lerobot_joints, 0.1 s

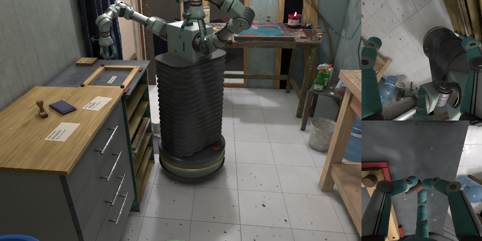R joints 129 48 -126 103 -105 107 -4, 465 -331 976, -4 -15 -99, -97 -25 8, 14, tips 0 -17 147, 8 5 143, -16 10 146. L joints 170 59 -122 105 -117 164 -75, 274 359 1210, 0 0 -100, 68 -74 0, 142, tips 0 82 147, 71 -41 147, -71 -41 147. Torso joints 266. Base. Camera 1269 1497 1599, -53 -68 -51, -78 62 -2
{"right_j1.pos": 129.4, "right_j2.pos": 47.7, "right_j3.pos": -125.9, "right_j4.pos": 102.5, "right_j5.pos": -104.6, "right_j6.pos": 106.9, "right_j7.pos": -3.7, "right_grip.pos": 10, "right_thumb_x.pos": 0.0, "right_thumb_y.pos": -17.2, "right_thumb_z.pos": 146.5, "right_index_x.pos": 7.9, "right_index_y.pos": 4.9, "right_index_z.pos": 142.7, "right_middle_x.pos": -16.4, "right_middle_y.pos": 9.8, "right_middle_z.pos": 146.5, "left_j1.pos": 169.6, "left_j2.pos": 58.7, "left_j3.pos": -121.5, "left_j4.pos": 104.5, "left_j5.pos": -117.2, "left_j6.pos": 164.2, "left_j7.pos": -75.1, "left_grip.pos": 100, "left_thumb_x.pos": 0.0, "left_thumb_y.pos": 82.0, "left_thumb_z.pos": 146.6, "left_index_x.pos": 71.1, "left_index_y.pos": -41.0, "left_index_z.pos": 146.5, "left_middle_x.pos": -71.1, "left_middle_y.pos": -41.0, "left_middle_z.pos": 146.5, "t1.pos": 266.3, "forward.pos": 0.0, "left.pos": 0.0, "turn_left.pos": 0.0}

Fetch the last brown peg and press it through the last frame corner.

{"right_j1.pos": 126.5, "right_j2.pos": 47.0, "right_j3.pos": -126.3, "right_j4.pos": 103.7, "right_j5.pos": -106.4, "right_j6.pos": 105.1, "right_j7.pos": -0.7, "right_grip.pos": 0, "right_thumb_x.pos": 0.0, "right_thumb_y.pos": -10.6, "right_thumb_z.pos": 143.7, "right_index_x.pos": 7.5, "right_index_y.pos": 4.7, "right_index_z.pos": 142.4, "right_middle_x.pos": -9.5, "right_middle_y.pos": 1.6, "right_middle_z.pos": 142.5, "left_j1.pos": 169.6, "left_j2.pos": 58.7, "left_j3.pos": -121.5, "left_j4.pos": 104.5, "left_j5.pos": -117.2, "left_j6.pos": 164.2, "left_j7.pos": -75.1, "left_grip.pos": 100, "left_thumb_x.pos": 0.0, "left_thumb_y.pos": 82.0, "left_thumb_z.pos": 146.6, "left_index_x.pos": 71.1, "left_index_y.pos": -41.0, "left_index_z.pos": 146.5, "left_middle_x.pos": -71.1, "left_middle_y.pos": -41.0, "left_middle_z.pos": 146.5, "t1.pos": 266.2, "forward.pos": 0.0, "left.pos": 0.0, "turn_left.pos": 0.0}
